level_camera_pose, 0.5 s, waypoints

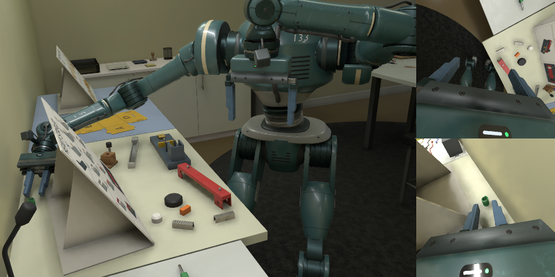R -490 495 899, 7 47 -88, -100 -1 -9, 28. L 97 249 736, 0 100 0, -94 0 33, 110. Base. Camera 524, -1 37 93, 100 4 0
R378624475507547412400499491028 L524562434500600500406500533110 B500500500

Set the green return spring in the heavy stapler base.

R378625469507547412400499492028
